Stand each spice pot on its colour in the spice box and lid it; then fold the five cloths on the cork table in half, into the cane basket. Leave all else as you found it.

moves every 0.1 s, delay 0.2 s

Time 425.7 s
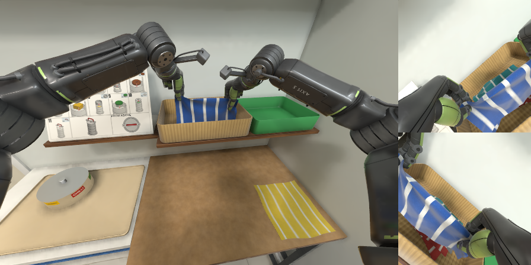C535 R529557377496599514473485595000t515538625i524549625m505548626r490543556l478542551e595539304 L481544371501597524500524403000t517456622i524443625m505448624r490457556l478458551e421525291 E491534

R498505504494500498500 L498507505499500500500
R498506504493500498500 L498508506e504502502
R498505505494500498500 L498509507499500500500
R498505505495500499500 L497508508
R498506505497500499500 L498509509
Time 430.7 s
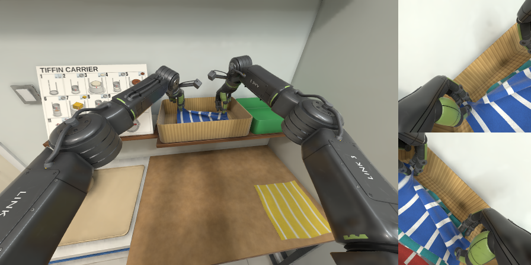C535 R526572400503599489472511595030t515524624i524570625m506569625r490541565l479539560e564540316 L477569402500598518500518402000t517456622i524443625m505448624r490457556l478458551e445541300 E491534

R499497500502500500500
R499495501
R499494501503500501500
R498494501503500501500
R499494501503500501500
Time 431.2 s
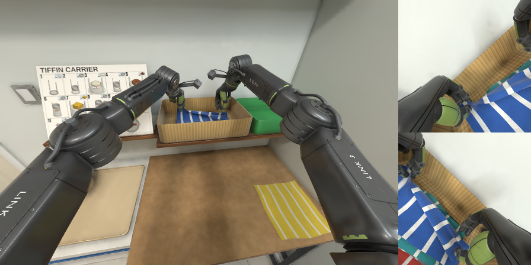C535 R526570402502600493472508596030t515524624i524570625m506569625r490541566l479539560e564539316 L477569402500598518500518402000t517456622i524443625m505448624r490457556l478458551e446541300 E491534

R498493502504500501500
R499492502504500501500
R498492502504500501500
R498492503505500501500
R498493503505500501500
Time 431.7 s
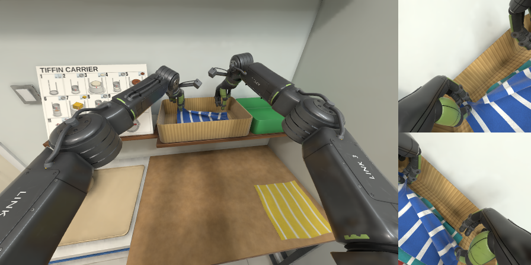C535 R525567405500600499472501596030t515524624i524570625m506569625r490541566l479539560e564539315 L477569402500598518500518402000t517456622i524443625m505448624r490457556l478458551e445541300 E491534

R498493502505500501500
R499493502504501501500
R499494503504500501500
R498495502504500501500
R498495501504500501500
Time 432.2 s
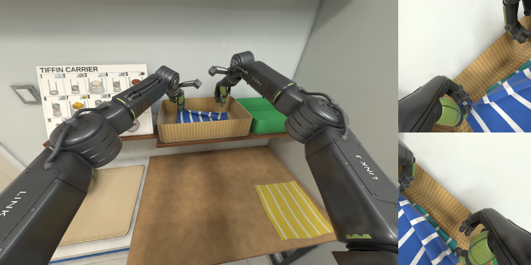C535 R525564408498600507472492596030t515524624i524570625m506569625r490541566l479539560e566539315 L477569402500598518500518402000t517456622i524443625m505448624r490457556l478458551e445541300 E491534

R498495501503500501500
hold
hold
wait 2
R501494496501500500500 Lt500489496
R502488493502500500500 L498499498t499497498i498503498m501499498r500500502l500501501
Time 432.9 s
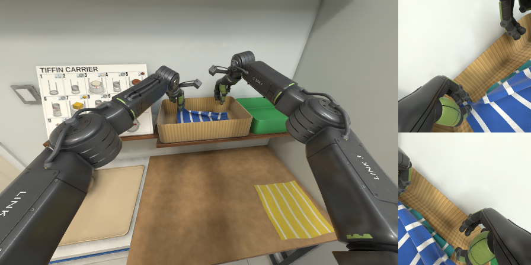C535 R524562409497599511473488595030t515524624i524570625m506569625r490541566l479539560e566539315 L477569402500598518500518402000t517456622i524443625m505448624r490457556l478458551e445541300 E491534

R503485492502500500500 Lt498513502i499491500m501487501r500501504l501501503
R503485492502500500500 L499499498501500500500t498524502i500484500m501482501r500501506l501502507
R503484492502500501500 L499499499t498525502i500483500m500480501r500501504l501501505
R503484492 L498499499501500500500t499515501i500490501m500488501l500501502
R506485491501500501500 Li500496500m500495500r500500502l500500502
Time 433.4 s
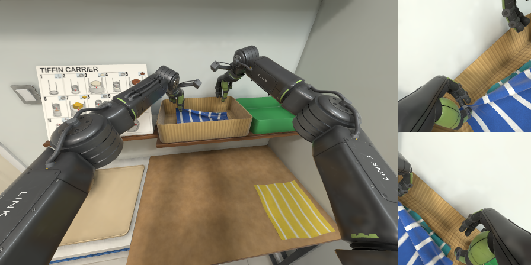C535 R526556407496599515473485595030t515524624i524570625m506569625r490541566l479539560e571536314 L477569403500598519500519402023t515471624i524432625m507434625r490458561l479460556e447542300 E491534

R508486490502500500500 L498500498501500500500
R513489490502500500500 L498500498
R515492489502500501500 L498499498501500500500r500500502l500500501
R517494489502500501500 L499499498
R518495489 L499498498502500500500
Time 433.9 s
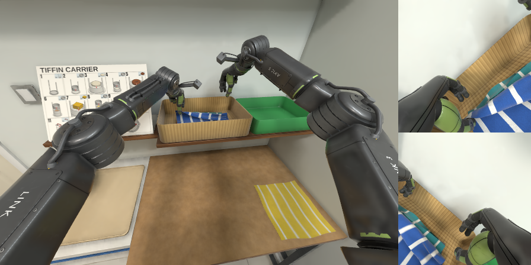C535 R532549403495598518473481594030t515524624i524570625m506569625r490541566l479539560e580535311 L477569404500598520500520402040t515481625i524425625m506426625r490459564l478460559e447542300 E491534

R518496489501500500500 L499495497r500501501l501501501
R516496489502500500500 L499491496502500499500
R515496490 L501488495503500499500
R515495491501500501500 L501487495504500500500
R514496491 L501488495503500500500
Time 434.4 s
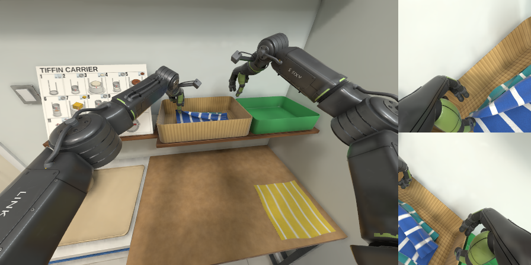C535 R541548398494598521473478594030t515524624i524570625m506569625r490541566l479539560e590536306 L477567404501597523500523403040t515481625i524425625m506426625r490460566l479461560e444541300 E491534

R513496491501500500500 L503489495503500500500
R512496492 L506492495503500500500e501494499
R510497493501500500500 L507494494502499500500
R506498495 L510496493
L514498493501500500500
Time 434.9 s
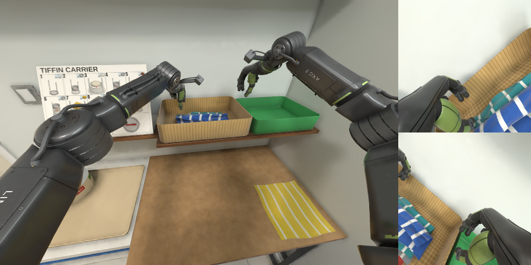C535 R549546395494597523473476593030t515524624i524570625m506569625r490541566l479539560e597537302 L480562403500596529500529404040t515481625i524425625m506426625r490460566l479461560e441538299 E491534

L515499493502499500500
L515499493
L515499492501500500500
R499498498 L515498492502500500500
L515498492502499500500
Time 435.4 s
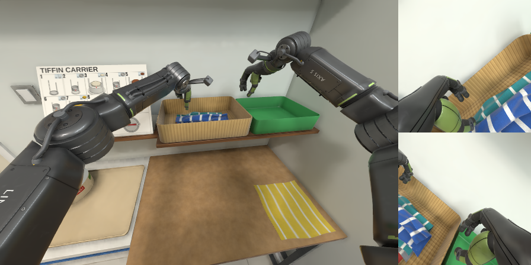C535 R550546394494597523473476593030t515524624i524570625m506569625r490541566l479539560e597538302 L488561400500595531501531405040t515481625i524425625m506426625r490460566l479461560e444537299 E491534

L516498492
L515498493501499500500
L514499493502499500500
L512500493
L510502494501500500500
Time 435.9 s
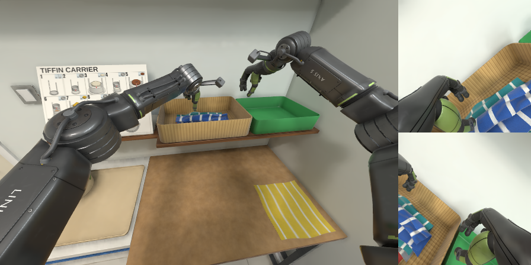C535 R550546394494597523473476593030t515524624i524570625m506569625r490541566l479539560e597537302 L497561397499594533503533406040t515481625i524425625m506426625r490460566l479461560e448537299 E491534

L507504495
L505507497
L503509498
L501510498
L500510498
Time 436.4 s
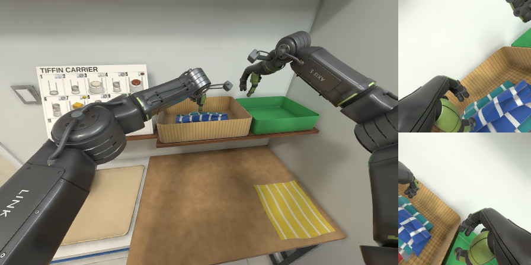C535 R550546394494597523473476593030t515524624i524570625m506569625r490541566l479539560e597537302 L502564396499594534503534406040t515481625i524425625m506426625r490460566l479461560e450538299 E491534

L500509498
L500505498
hold
hold
hold
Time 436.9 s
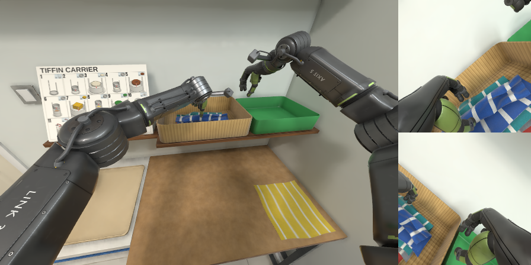C535 R550546394494597523473476593030t515524624i524570625m506569625r490541566l479539560e597537302 L503569396499594534503534406040t515481625i524425625m506426625r490460566l479461560e450540300 E491534

hold
hold
R498499499 L498498499
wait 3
R499498498 L500499496501500500500
L501500494e500497499
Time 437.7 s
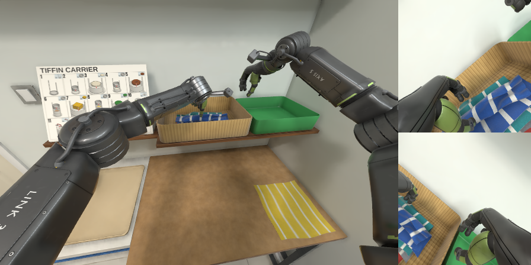C535 R550546394494597523473476593030t515524624i524570625m506569625r490541566l479539560e597537302 L503568396499594534503534406040t515481625i524425625m506426625r490460566l479461560e450540300 E491534

L500500494502500500500
L500499494
L500500493
L501501493501500500500e498506501
L501501495e499509501
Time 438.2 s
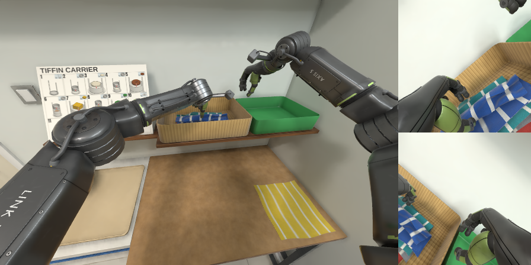C535 R550546394494597523473476593030t515524624i524570625m506569625r490541566l479539560e597537302 L504569394499593536503536407040t515481625i524425625m506426625r490460566l479461560e448539300 E491534

L500502496501500499500e499509502
L499503497
L499505497
L499505498
L499505498
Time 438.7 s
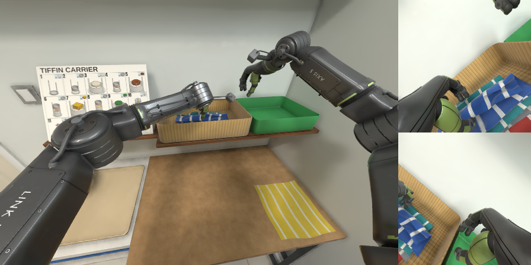C535 R550546394494597523473476593030t515524624i524570625m506569625r490541566l479539560e597537302 L504571393500593538503538407040t515481625i524425625m506426625r490460566l479461560e446542300 E491534

L498505498
L498506499
L499505500
L499503502
L498500504
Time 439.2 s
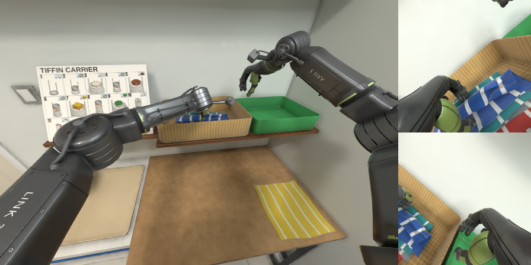C535 R550546394494597523473476593030t515524624i524570625m506569625r490541566l479539560e597537302 L504574393500593538503538407040t515481625i524425625m506426625r490460566l479461560e446544301 E491534

L498499505
L498498505
L498499505
L498499505
L498499505
